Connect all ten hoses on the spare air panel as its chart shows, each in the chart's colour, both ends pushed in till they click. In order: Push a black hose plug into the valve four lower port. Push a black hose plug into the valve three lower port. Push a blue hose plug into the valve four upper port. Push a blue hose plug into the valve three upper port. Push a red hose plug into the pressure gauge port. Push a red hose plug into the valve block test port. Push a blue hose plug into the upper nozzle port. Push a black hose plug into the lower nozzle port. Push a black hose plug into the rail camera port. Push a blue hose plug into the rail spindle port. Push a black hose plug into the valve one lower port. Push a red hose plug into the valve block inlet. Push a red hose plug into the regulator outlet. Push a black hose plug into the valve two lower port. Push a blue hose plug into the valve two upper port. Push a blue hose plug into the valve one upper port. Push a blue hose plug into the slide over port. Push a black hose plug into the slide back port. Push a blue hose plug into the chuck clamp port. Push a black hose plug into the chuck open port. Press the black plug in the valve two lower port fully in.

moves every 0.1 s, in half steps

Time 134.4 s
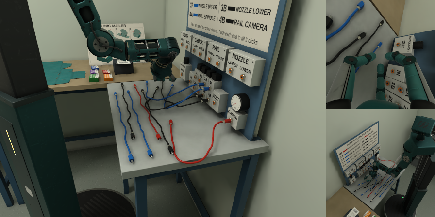C527 R502592505526561575587451509027t500478653i519511652m481511653e439541447

R487498392507496482500
R492502393510494483500
R497506392511492484500
R501514392509492488500
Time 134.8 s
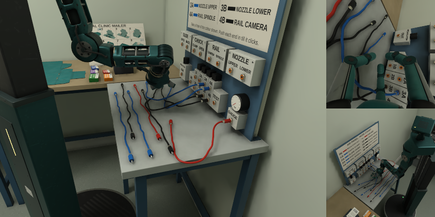C527 R500591483530552580580441509027t500478653i519511652m481511653e431543440

R507520392508492491500
R515524394506492498500
R519528396502492503500
R518530397499492508500
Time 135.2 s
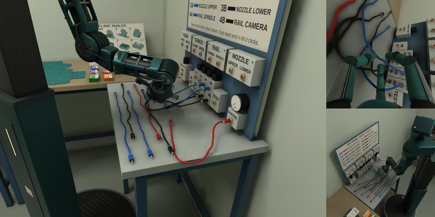C527 R502596461527548584578438511027t500478653i519511652m481511653e439541433

R513528398494494515500
R506522405490496523500
R499516416486496525500
R494512429485496524500
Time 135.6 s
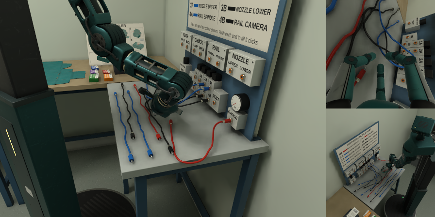C527 R503601441516555582585450516027t500478653i519511652m481511653e454533422

R492508446486498521500
R494504469491498514500
R499502488
hold
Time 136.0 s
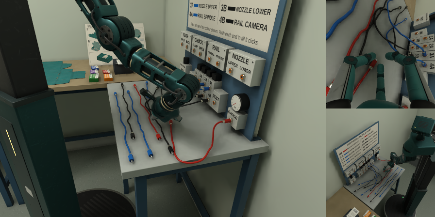C527 R502602433509561579589460520027t500478653i519511652m481511653e461528417

R500500500498500501500
hold
hold
R507506500493500500500
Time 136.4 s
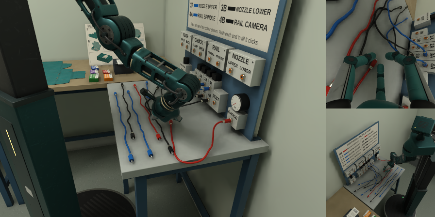C527 R502602433509561578590461521027t500478653i519511652m481511653e461528417

R514514499484500502500
R517516500481498502500
R514518499481498502500
R512522499
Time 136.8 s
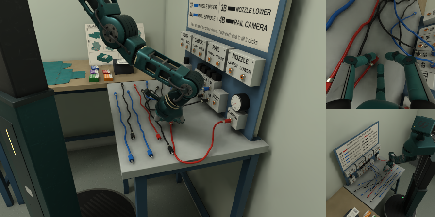C527 R504606432507570571590464526027t500478653i519511652m481511653e463527420

R504524499496500501500t500503500i498499500m503498500
R499518498t500505500i496498500m505497500
R499510498t500505500
R500506500t500504500i496498500m504498500
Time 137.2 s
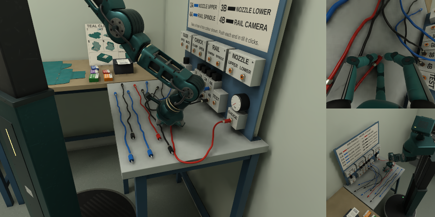C527 R505610432507572569590465527019t500483652i516509652m485509653e468523418

R501506502t500502499i496498498m504498498
R501506502t500508496i489494494m512493493
R501506502t500514493i482490489m519489488
R500506500t500515492i483490489m521488487
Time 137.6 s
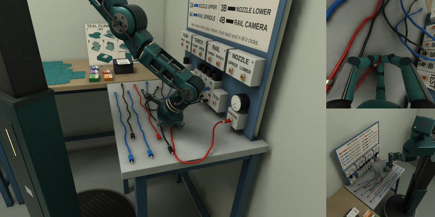C527 R505610432507572569590465527006t500486651i505503647m488507651e471520417

R498506501t500518490i486492490m524486483
R498508501t500527481i478487480m534480470e512488496
Rt500527482i479488481m533481471e514484495
R497510502t500523486i483490487m528483477
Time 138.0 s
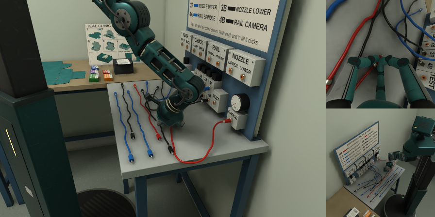C527 R505610432507571570590465527000t500488650i502501644m490506650e473517416

Rt500521487i486492490m526484479
Rt500520488
R497510502t500516491i490494494m522487484
Rt500512494i495497498m517490489
Rt500508496i499500500m512493492
Rt500504498i504502503m507496496
R498508501t500503499i506504505m505497498
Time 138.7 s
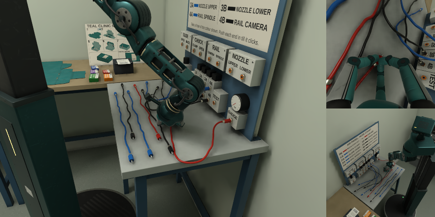C527 R505610432507571570590465527003t500487651i503502645m489506651e473517415

R501506502e486516508
R503496500e465538516
R503484500499502498500t500505497i499500499m507496496
R503470500500514500500t500507497i497499498m508495495
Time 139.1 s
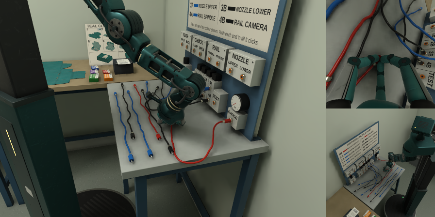C527 R506608432508572569590465526005t500487650i507504648m490506651e467524418

R503458500500528500500t500507497i495497498m509494495
R507458500500532500500t500507497i496497498m510494494
R504474499502520499500t500508497i496498498m512493493
R504490499503508500500t500509496i496497497m513492492
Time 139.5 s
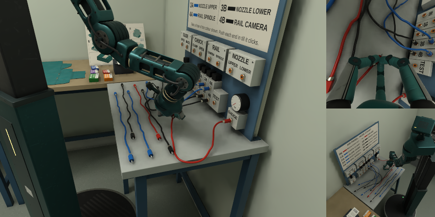C527 R507601432520572566593465510002t500489650i504502647m490506651e456532422

Ri495497497m515491491
Rt500510495i494497496m516491490
Rt500511495i493496496m517490489
Rt500512494i493496495m518490488
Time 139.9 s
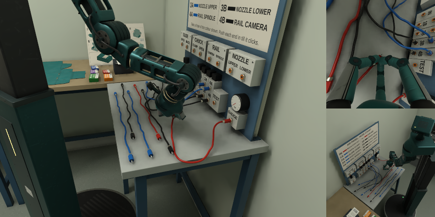C527 R508601432520572567593465510000t500489650i502501646m490506651e456532421

Ri492496495m519489487
R511498502
R525498504500502500500
R531500504500514500500
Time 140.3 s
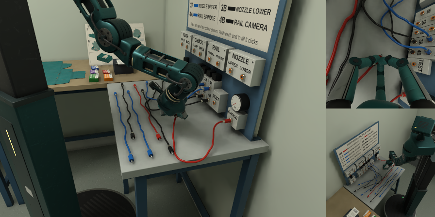C527 R511601432521572567593465508000t500489650i502501646m490506651e459530421

R531504504498526501500
R530504503498534501500
R532500506500536500500
R537494510500538500500
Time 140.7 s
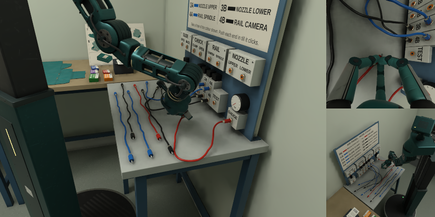C527 R518601433536572559593466486000t500489650i502501646m490506651e458531421

R542484513498536501500
R544474515498536501500
R540466517499536498500
R537460522499536498500
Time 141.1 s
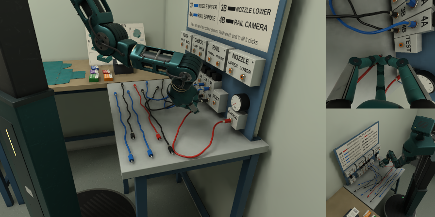C527 R527596436550573547586466462000t500489650i502501646m490506651e454534425

R534462525500536500500
R528474531500536500500
R525492536500536500500t500514493i491495493m522488485
R521504534500536500500m522489485
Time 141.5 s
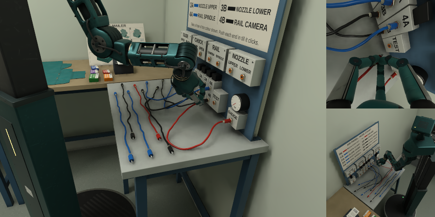C527 R534591442559574532574466442000t500489650i502501646m490506652e450537430

R522510529500536500500t500512494i493496495m520490487
R518514524502536499500m520490487
R517514520502536499500m520490486
R518514514500528500500t500515492i489494492m524488483
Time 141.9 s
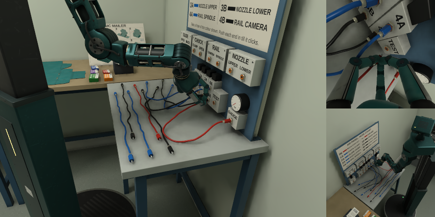C527 R538594446565574516556466425000t500489651i502501646m490506652e445539435

R521512512499516498500m522487484
R515510506499508498500t500513494i492496495m519489488
R508506504t500513493
Rm519489487
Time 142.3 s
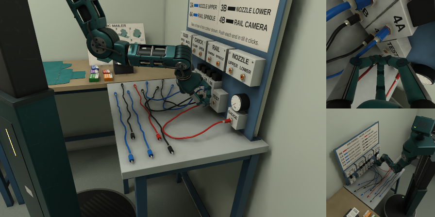C527 R540596448567574512552466422000t500489651i502501647m490506652e446539436

hold
hold
R506498501500500507500
R511496502498500514500
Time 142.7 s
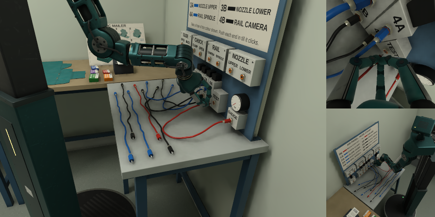C527 R541596448564576512553467422000t500489651i502501647m490506652e447538436

R515494504495498516500t500515492i490494493m522488485
R514496502495498516500t500514493i492495494m520489487
R512498503
R512498503498500504500t500517491i488493491m524486483
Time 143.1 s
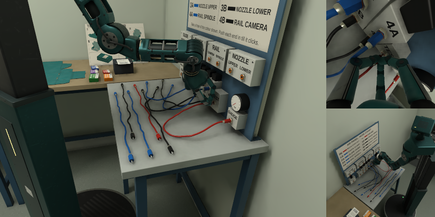C527 R543595448557581511557470423000t500490651i502501647m490506652e455535436

R511500504t500514493i491495494m520489487
R514498505t500516491i490494492m522487484
R518498504t500519489i486492489m526485481
R524498505t500522486i482490485m529483476
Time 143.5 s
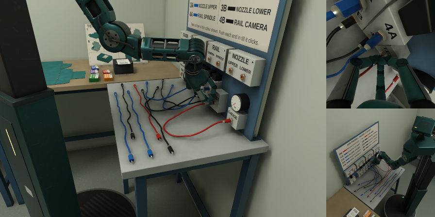C527 R544595448556582510557470424000t500490651i501501647m490506652e457533436

Rt500525484i479488482m532481472
Rt500528481i477487478m535480467
Rt500530478i474485473m538478462
hold
Rt500530479i475485474m538478463
R511498502t500521486i483490484m529483475
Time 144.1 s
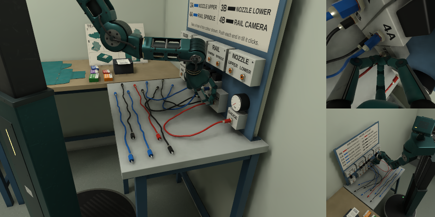C527 R545595448556582510557470424000t500490651i501501646m490506652e458533436

R506498501t500504496i501501499m509495492
Rt500491501i516509505m493504499
Rt500488502i517510506m491505500
R500500500t500488503m490506502
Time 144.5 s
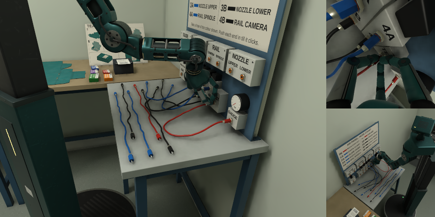C527 R545595448556582510557470424010t500483651i506503647m486508651e457533436

R500500500500500497500t500492502i516509507m495503502
R503502500504498485500t500495501i517510506
R503506500508498471500i517510505m501500500
R500506500510496463500t500499500i517510505
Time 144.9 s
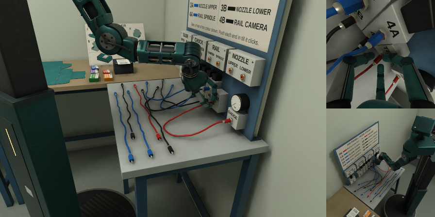C527 R544596448564576513555467423025t500475653i513508650m481511653e452536436

R500506500508496461500t500501500i516509505
R500508500508496461500i513508504
R498508501508496461500t500502500
R497510500510498463500t500502500
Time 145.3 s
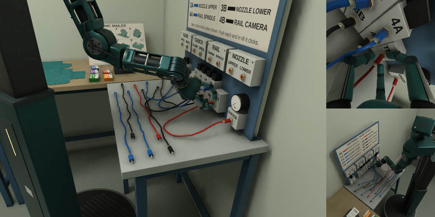C527 R544597448581555520547458422031t500476653i523513654m481511653e443540435

R497510500510498463500t500502500i505503502
R496512498510496463500i503502501
R494510499510496463500t500501499i500500501
R493512498510496463500i495497499
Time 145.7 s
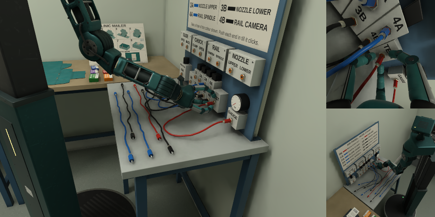C527 R543598448592530525537453420033t500478653i527516655m481511653e441540434

R494510499506498465500i492496498
R498506497503498478500i493496497
hold
Ri498499499
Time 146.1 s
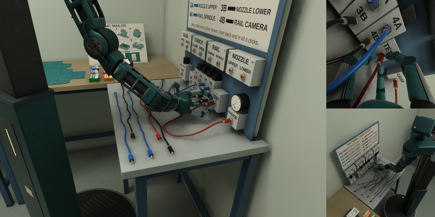C527 R543599448595514527530450419027t500479652i519511653m481511653e446538432

R498500501500500500500t500502500i497498500m503499500
Rt500504500i496498500m504497500
Ri496498500m504497500
Rt500504501i496497500m505497500
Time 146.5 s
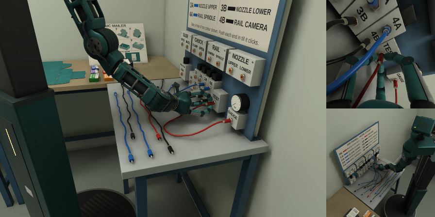C527 R543599448595514527530450419019t500482652i516509652m485509653e445538432

Rt500504500i496497500m505497500
Rt500505500i496497500m505497500
Rt500505500i495497500m505497500
Rt500500499i495497500m501500499
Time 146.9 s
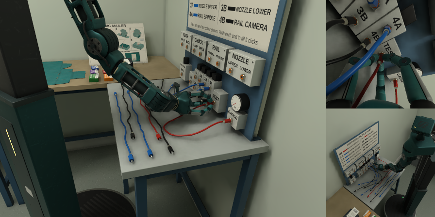C527 R543599448595514527530450419011t500486653i512507653m489507654e445538432

Rt500512493i485491490m517490489
R501500502t500524485i472484477m530483476
Ri472484476m530482476
Rt500523486
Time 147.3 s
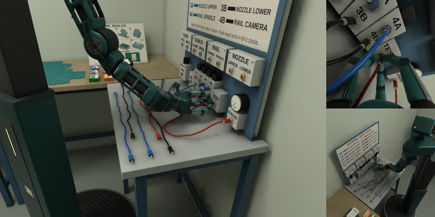C527 R543599448595514527530450419007t500487652i510506652m490506652e446538432

Ri473484478
hold
hold
R500498500498498504500t500527482i468482471m534480470
R504496499498498507500t500530479i465480466m536479465
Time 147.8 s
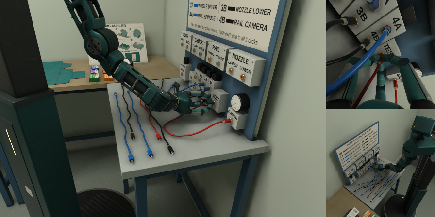C527 R543599448595515527531450419006t500488652i509505652m490506652e445539432

R510496500499498506500t500525484i470483474m532481473
R515498504t500524485i472484476m530482475
R525498506t500527483i468482472m533480471
R532498509t500529480i466480468m536479466
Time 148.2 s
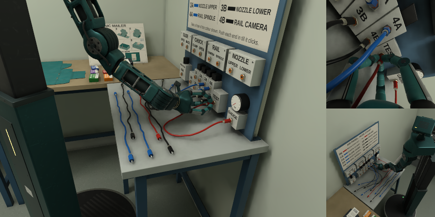C527 R543599448594517528533451419006t500488651i509505651m490506652e447538432

R534496509t500531479i464479466m537478464
R536496508t500531478
R530498507
hold
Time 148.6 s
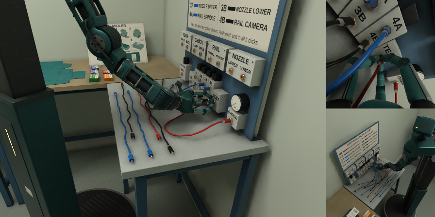C527 R545599448594517528533451419006t500488651i509505651m490506651e450537431

hold
R528498507
R518498504
R508498501
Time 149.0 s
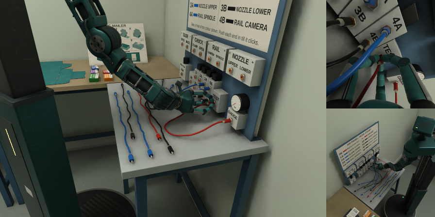C527 R545599448594517528533451419006t500488651i509505651m490506651e449537431

R500498500
R493498498
hold
Rt500528481i467481469m535480468
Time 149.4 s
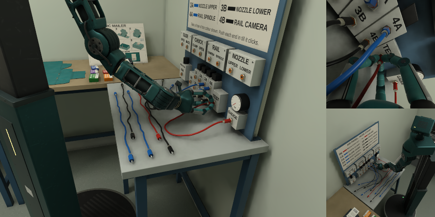C527 R544599448594517528533451419006t500488651i509505651m490506652e446538432

Rt500530479i464479465m537478464
hold
Rt500524485i471483476m530482475
R497498500t500509496i489494494m512493494
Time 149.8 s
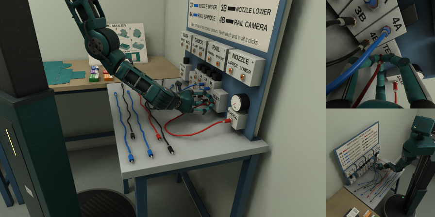C527 R544599448594517528533451419006t500488651i509505651m490506652e446538432

R500498500t500499500i501500500m499500500
Rt500499500
Rt500499499i501501499m499501499
Rt500499499i501501499m499501499
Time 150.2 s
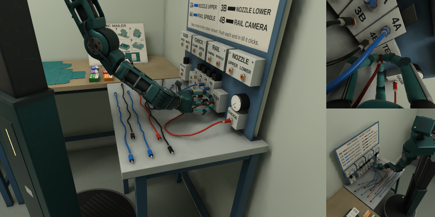C527 R544598448594517528533451419011t500485652i511507652m488507652e446538432

R499498498t500495500i506503500m494503500
R481492492t500491500i507504500m491505500
R464486482t500493501i506504501m494504501
R448474471t500497501
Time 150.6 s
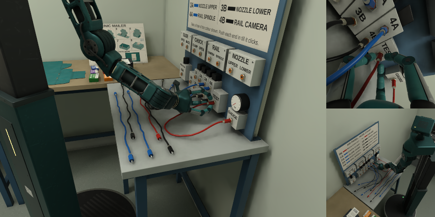C527 R541597446594517528533451419027t500477652i518510652m481511652e441540432

R441460462500498500500i502501501
R439446456497492502500t500501500
R442438459494484502500m501499500
R441446494492476506500t500501500
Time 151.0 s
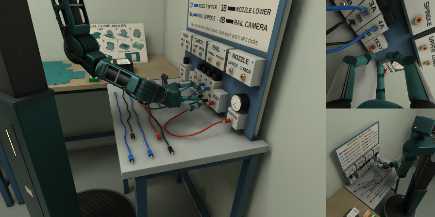C527 R528587438592520533538449423028t500477652i519511653m480511653e427543434

R442462539490472507500t500501500
R443474570490470507500
R445482586491470504500
R448486591491470504500
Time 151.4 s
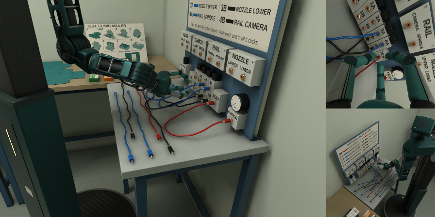C527 R516581451583527549555447436027t500478652i519511653m481511653e419544439

R450490590490470507500
R452496589490470507500
R453502590490470507500
R456506591492468506500
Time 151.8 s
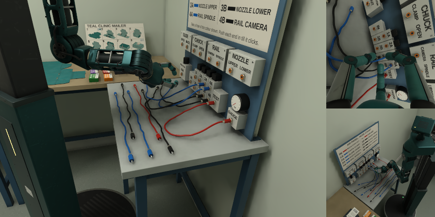C527 R505580470569535563570446453027t500478652i519511653m481511653e414544441

R457510592492468506500
R457514592489468506500
R457518592489470506500
R461520592490470507500
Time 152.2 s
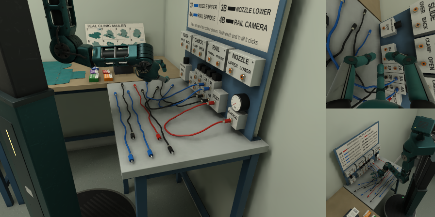C527 R496583490553543573580446474027t500478652i519511653m481511653e414544440

R461524592490468507500
R463524590490468507500
R461526592489470508500
R462526593489470508500
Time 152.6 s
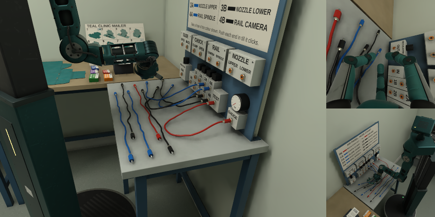C527 R487589509533551579586450496027t500478652i519511653m481511653e421544442

R461526592489470508500
R462530589489468508500
R463532588489468508500
R467532580489470508500
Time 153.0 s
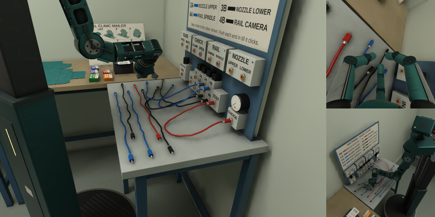C527 R478595528513559580587455519027t500478652i519511653m481511653e432542450

R472532569490472507500
R475530554492476506500
R482528539494482505500
R488518521495490504500
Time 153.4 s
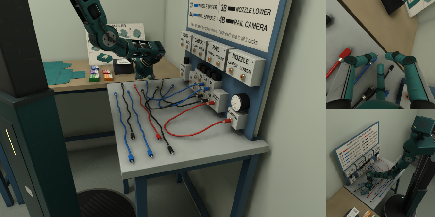C527 R473602540497564577584461536027t500478652i519511653m481511653e441537462

R496506508
R498500501
hold
hold
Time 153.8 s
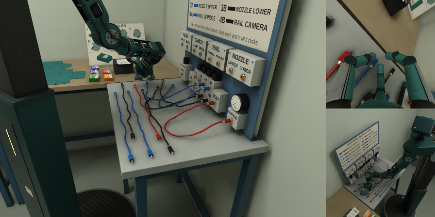C527 R472603541495564576584462538027t500478652i519511653m481511653e442537463

hold
R513512500500502500500
R521526502500504500500
R518530501
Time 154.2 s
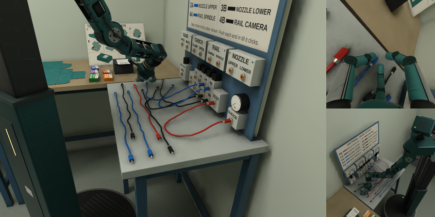C527 R475606541496564576585462537027t500478652i519511653m481511653e445535465

R507528500t500503500i497499500m503498500
R500518500t500505500i496497500m505497500
R499510498t500505500i495497500m505497500
R499506498t500502500i498499500m502499500
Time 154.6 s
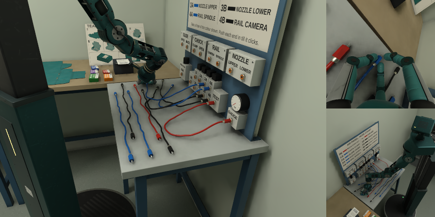C527 R475610541496564576585462537017t500483652i515509653m486508653e448533467

R500506500t500507497i491495495m509495495
R500506500t500511494i485491491m516491490
R500506500t500512494i485491491m516491490
R500506500i491495495m514492492
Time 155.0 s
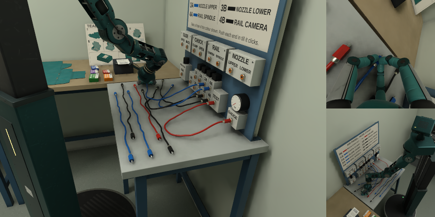C527 R475610541496564577585461537004t500486651i503502646m489507651e448533467

R500508500t500515492i491495494m519489487
Rt500524485i481489484m530483476
R500510500t500528481i476486478m535480469
R499512498t500528481i476486477
